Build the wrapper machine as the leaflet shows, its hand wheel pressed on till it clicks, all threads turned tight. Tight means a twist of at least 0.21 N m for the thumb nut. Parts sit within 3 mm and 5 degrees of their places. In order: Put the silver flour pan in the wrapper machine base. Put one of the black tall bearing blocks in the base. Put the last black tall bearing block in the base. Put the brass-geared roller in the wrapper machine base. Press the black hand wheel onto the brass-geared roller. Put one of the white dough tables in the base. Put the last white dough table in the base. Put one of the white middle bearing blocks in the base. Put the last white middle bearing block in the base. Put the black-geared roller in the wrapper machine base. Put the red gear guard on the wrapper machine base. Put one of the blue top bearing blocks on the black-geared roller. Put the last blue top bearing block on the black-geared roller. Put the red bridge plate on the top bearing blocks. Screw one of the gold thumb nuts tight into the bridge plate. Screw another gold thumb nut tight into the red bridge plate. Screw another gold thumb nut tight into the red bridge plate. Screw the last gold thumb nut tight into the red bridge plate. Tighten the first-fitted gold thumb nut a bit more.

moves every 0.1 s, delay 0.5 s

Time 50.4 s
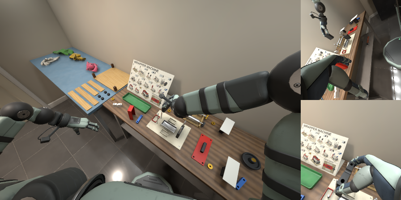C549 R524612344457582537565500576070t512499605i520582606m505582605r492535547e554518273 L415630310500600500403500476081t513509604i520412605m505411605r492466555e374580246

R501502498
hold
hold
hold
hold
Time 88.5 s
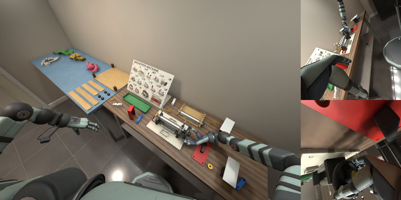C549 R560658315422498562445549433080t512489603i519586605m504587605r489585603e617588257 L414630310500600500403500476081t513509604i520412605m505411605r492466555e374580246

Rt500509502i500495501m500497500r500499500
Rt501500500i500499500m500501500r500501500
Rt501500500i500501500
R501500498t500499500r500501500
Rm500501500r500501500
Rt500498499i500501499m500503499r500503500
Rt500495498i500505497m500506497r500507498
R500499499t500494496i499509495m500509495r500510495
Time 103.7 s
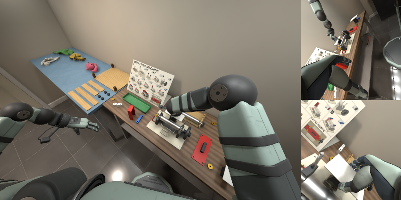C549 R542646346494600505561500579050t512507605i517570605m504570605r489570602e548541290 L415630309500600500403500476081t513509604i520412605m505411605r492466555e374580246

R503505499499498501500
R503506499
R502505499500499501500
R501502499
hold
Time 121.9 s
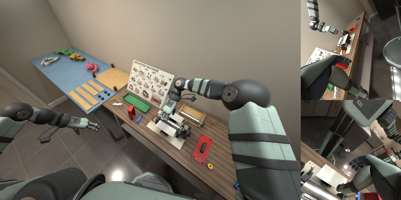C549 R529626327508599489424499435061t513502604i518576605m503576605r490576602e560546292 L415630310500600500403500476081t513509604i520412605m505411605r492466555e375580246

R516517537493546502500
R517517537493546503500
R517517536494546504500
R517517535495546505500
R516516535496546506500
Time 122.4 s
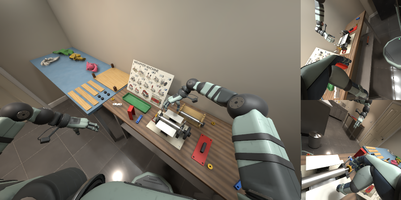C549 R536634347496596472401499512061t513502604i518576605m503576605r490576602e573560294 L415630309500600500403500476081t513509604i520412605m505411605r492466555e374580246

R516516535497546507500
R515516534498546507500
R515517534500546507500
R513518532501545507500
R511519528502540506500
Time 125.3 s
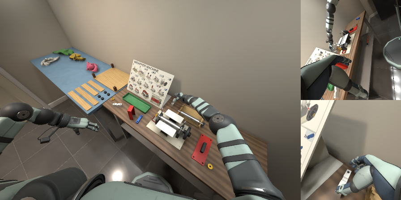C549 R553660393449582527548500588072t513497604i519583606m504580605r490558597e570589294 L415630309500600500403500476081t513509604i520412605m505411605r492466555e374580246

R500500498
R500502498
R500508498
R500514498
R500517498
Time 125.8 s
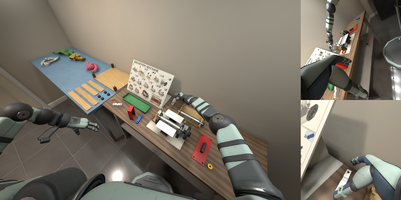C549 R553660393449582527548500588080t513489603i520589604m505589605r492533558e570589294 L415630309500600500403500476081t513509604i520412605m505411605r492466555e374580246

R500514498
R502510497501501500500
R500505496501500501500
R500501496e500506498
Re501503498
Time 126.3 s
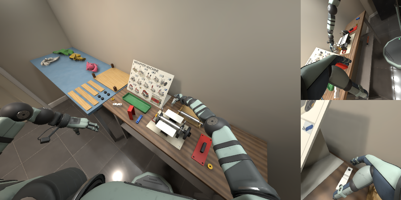C549 R553664393449582527548501588080t513489603i520589604m505589605r492534556e567593294 L414630309500600500403500476081t513509604i520412605m505411605r492466555e374580246

hold
hold
hold
hold
Re503495502
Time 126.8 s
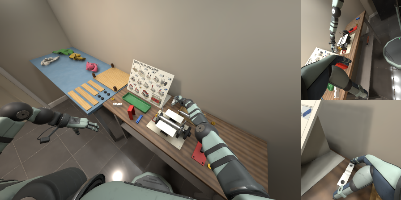C549 R553669393449581527547501588080t513489603i520589604m505589605r492534556e560603291 L415629309500600500403500476081t513509604i520412605m505411605r492466555e374580246

R501498498e508489504 L501501499
R501497498e512486506 L501505499
Re512488506 L501508499e500508502
Re509491504 L501509498e500509501
Re507495503 L501509498e500510501
Re505498502 L501508499e500509502
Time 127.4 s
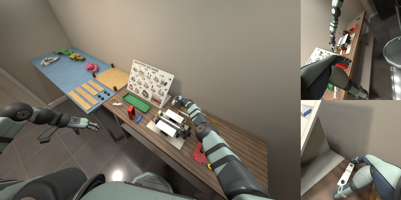C549 R552669393449581527548501588080t513489603i520589604m505589605r492534556e560602291 L415630309500600500403500476081t513509604i520412605m505411605r492466555e374580246

R500499498 L501506499e501506501
Le500502502
hold
hold
hold
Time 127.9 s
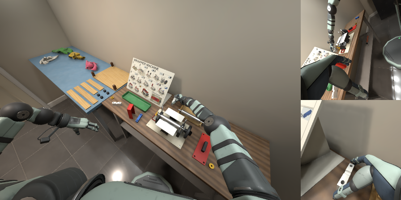C549 R553663393449581527548501588080t513489603i520589604m505589605r492534556e566591294 L415630309500600500403500476081t513509604i520412605m505411605r492466555e374579246

R501501498501500500500
R501503498
R502503499501500499500
R502502499
R501501498501500500500
hold
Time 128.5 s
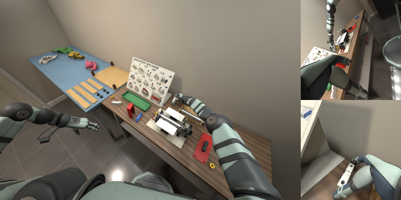C549 R552662393449581527548501588080t513489603i520589604m505589605r492534556e567590294 L415629309500600500403500476081t513509604i520412605m505411605r492466555e374580246

hold
hold
Rt500508501i500497501m500497500
Rt500509501i500495501m500495500
Rt500508501
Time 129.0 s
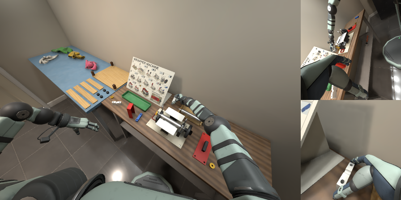C549 R553664393449581529548499588080t513489603i520589604m505589605r492534556e566592294 L415629309500600500403500476081t513509604i520412605m505411605r492466555e374580246

Rt500506500i500495500m500495500
Rt500501500i500501500m500495500
Rt500502500i500500501m500499500
Rt500515501i500492501m500494500r500500499
Rt501529499i499484502m500488500r500500497
Rt502539496i499480501m500482499
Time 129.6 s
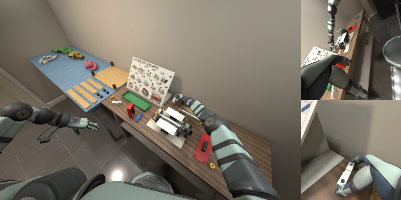C549 R553664393449581529548499588075t513497604i520585605m505585605r492534556e567592294 L415629309500600500403500476081t513509604i520412605m505411605r492466555e374580246

Rm500482499r500500497
Rt502538495m500481499
R500498498r500500498
R499494496r500500498
R497487494
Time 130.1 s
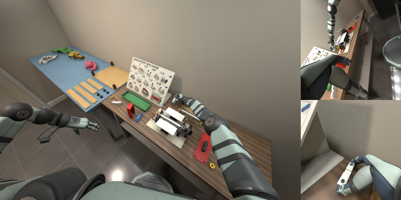C549 R553664393449581529548499588071t513500604i520583606m505583605r492534554e567592294 L415629309500600500403500476081t513509604i520412605m505411605r492466555e374580246

R494479488500501500500r500500498
R488471480500502500500
R482465473500502500500
R479462468500502500500r500501498
R477460466499503500500
R476458465499503500500
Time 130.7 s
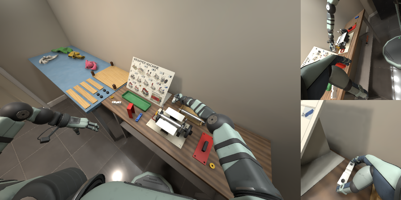C549 R552661392449581529548499588070t512500605i520583605m506583605r492534550e569587294 L415629309500600500403500476081t513509604i520412605m505411605r492466555e374580246

R475460465499503500500
R476459464500503500500t503537495m499481499r500501500
R476459464500503500500
R476459464499503500500
R475459465499503500500
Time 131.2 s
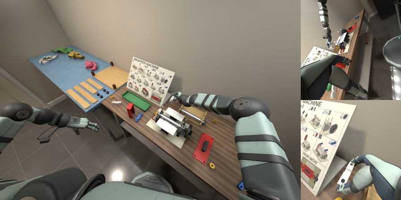C549 R544646381451581531551498586070t513500605i520583605m506583605r492534548e577560292 L415629309500600500403500476081t513509604i520412605m505411605r492466555e374580246

R476460465499503500500
R478465468499503500500
R481475472
R487491479500502500500
R493511488
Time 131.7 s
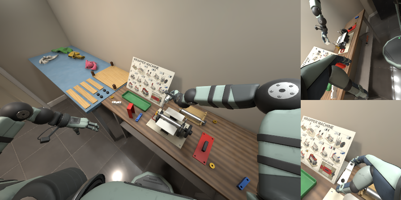C549 R530622362453582534557498582070t513500605i520583605m505583605r492536547e575539285 L415629309500600500403500476081t513509604i520412605m505411605r492466555e374580246

R497526495
R500533499
R501529499
R501520498
R501512498
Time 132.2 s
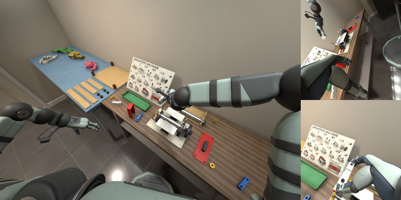C549 R520607347455582536561499579070t513500605i520583605m505583605r492536547e567526279 L415629310500600500403500476081t513509604i520412605m505411605r492466555e374580246

hold
hold
R501499499
hold
hold
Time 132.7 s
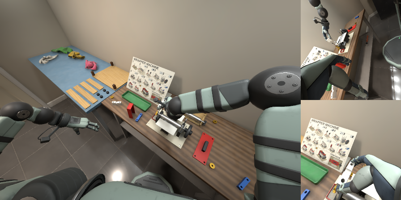C549 R518621346455582536561499579070t513500605i520583605m505583605r492536547e563533285 L415629309500600500403500476081t513509604i520412605m505411605r492466555e374580246

hold
hold
hold
Rt501537495i499481502r500501499
R501500499
R502500499
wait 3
R500500499
R499502499
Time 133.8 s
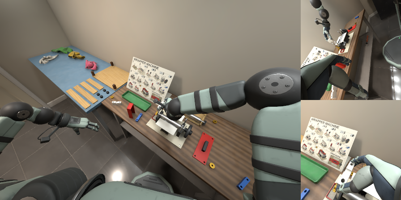C549 R518622346455582536561499579070t513500605i520583605m505583605r492536547e563534286 L415629310500600500403500476081t513509604i520412605m505411605r492466555e374580246

R498505499
R498507500
R499508500
R501508499
R501505498
hold
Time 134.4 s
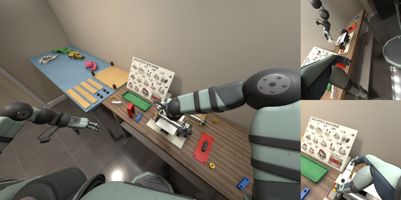C549 R518623346455582536561499579070t512500605i520583605m505583605r492537546e563535286 L415629310500600500403500476081t513509604i520412605m505411605r492466555e374580246

R501500499
hold
hold
hold
R501500499
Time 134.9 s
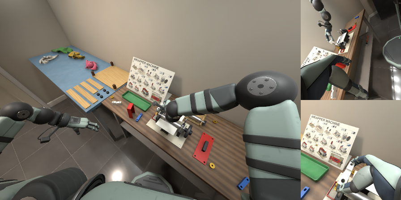C549 R518627346455582536561499579070t512500605i520583605m505583605r492537546e562537288 L415629310500600500403500476081t513509604i520412605m505411605r492466555e374580246

R501502499
R501505499500500499500
R500507499
R500507499
R500505498
R501505498
hold
R500500500
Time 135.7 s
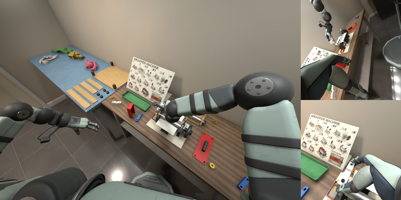C549 R518628346455582536561499579070t513500605i520583605m505583605r492537546e561538289 L415629310500600500403500476081t513509604i520412605m505411605r492466555e374580246

hold
hold
L501499498
hold
R501501499
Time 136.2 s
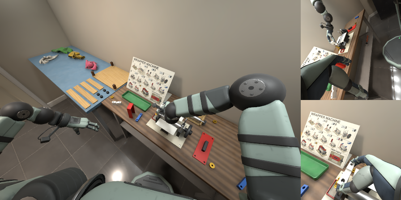C549 R517631346456582535561499579070t513500605i520583605m505583605r492537546e560540290 L415629310500600500403500476081t513509604i520412605m505411605r492466555e374580246

R501504499
R501511498
R501518498
R501521499
R501521499
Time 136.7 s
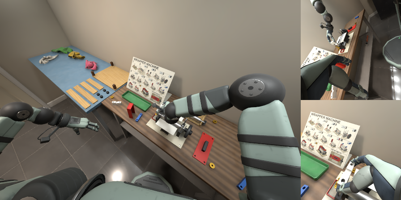C549 R517631346456582536561499579070t512500605i520583605m505583605r492537546e560540290 L415629309500600500403500476081t513509604i520412605m505411605r492466555e374580246

R501518499
R501513498
R501508499
R500504499
hold
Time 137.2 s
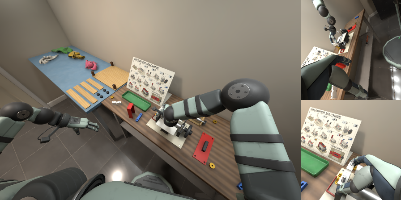C549 R517639346456582536561499579070t512500605i520583605m505583605r492537546e559545292 L415629309500600500403500476081t513509604i520412605m505411605r492466555e374580246

hold
hold
R500502499t500519500i500490501m500490500
Rt500501500i500500501m500500501
Rt500499500i500501500m500501500
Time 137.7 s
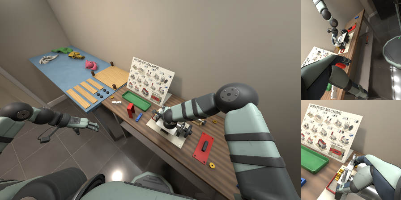C549 R517644347456582536561499579070t513500605i520583605m505583605r492537546e558550294 L415629310500600500403500476081t513509604i520412605m505411605r492466555e374580246

hold
Rt500500501i500499500m500501499
Rm500502500
Rt500497500i499504499m500505500
Rt499494498r500499504
Rt499494498i499505498m500502500
Rt499496499r500499504
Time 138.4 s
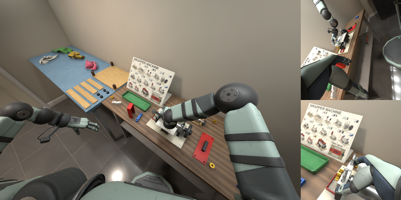C549 R517644347456582536561498579075t513497604i520586605m505584605r492537546e558550294 L415629310500600500403500476081t513509604i520412605m505411605r492466555e374580246

R501500498t500499500r500499504
Rt500501501r500499504
Rr500499504
Ri500502499
hold
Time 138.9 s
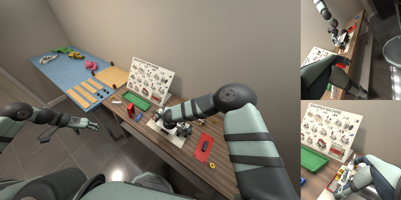C549 R517645347456582536561498579080t513492604i520588605m505589605r492536548e557550294 L415629310500600500403500476081t513509604i520412605m505411605r492466555e374580246

hold
R501497499 L501500501500497500500t500502500i500498500m500499500
R501492499 L502501506499493499500
R500481498 L504504516497482498500
R501470498i500502499 L505507528495471497500
R504463496500498499500e513474488 L506510536493462495500
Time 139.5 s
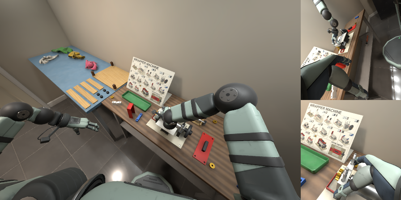C549 R517645346456582536561498579080t512491604i520589604m505589605r492534555e558550294 L415629309500600500403500476081t513509604i520412605m505411605r492466555e374580246

R509461493499496499500i501502499 L507511541493456494500
R522470485498490497500 L508512543494454493500
R534481475497484494500i500502499 L508512543496453492500
R543492467496480493500i500502500 L508511542497453491500
R548497463496477492500 L508511542499453491500
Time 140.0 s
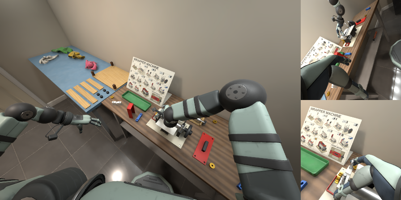C549 R517638346456582536561499579080t512491604i519588605m505589605r492534555e559545292 L416631317503600496412501453081t513511603i520410604m505411605r492466555e374580247

R549499461497475491500e572506452 L507512542501453491500
R549499461497475491500e567512445 L507513541502453490500
R549499460498475490500 L507513540504453491500
R548499460499475490500 L508512540506453492500e529489561
R547499461500475490500 L509512540507455493500e540495566
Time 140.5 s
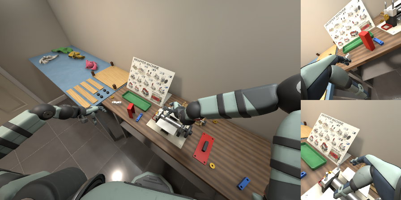C549 R530625336456587522543498590080t513491604i520586605m505589605r492534555e580532279 L421638339523597495476500403081t513511603i520411604m505410605r492466555e375578257

R545499463500477491500 L510512538508457494500
R534500470500482493500 L508509529507467496500
R523500480501488495500e511519469 L506505518505478498500
R516499485501491496500e509521477 L502503513503484499500
R513498486500492497500e510530479 L502503511503486499500
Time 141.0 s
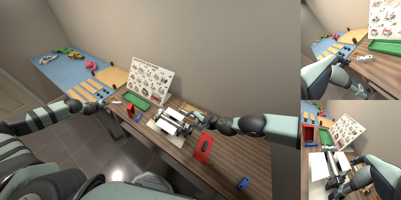C549 R555624315466594501499498600080t513491604i520588605m505589605r492534555e612538248 L424645363532592524558501419081t513511603i520411604m505410605r492466555e383571281

R514499487500492497500e512554481 L502504511503486499500
R516499486501493497500e509567483 L503503512503486499500
R522500481501490496500 L504503512503486499500
R529500474502486495500e496558485 L504503512503486499500
R532500468502483494500e493542482 L503504511503487500500
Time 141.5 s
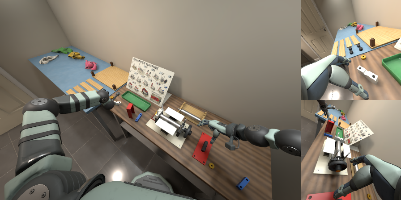C549 R570624301476597495470498596080t513491604i520588605m505589605r492534555e622550224 L427649377521586546591501457081t513511603i520411604m505410605r492466555e403573304

R534499466503482494500e494520481 L501502507502491500500
R533498469503482494500e496504483 L500500502501496500500
R532498469503483494500e497492480
R530498472504484494500e499482481
R528499475503485495500e499475482
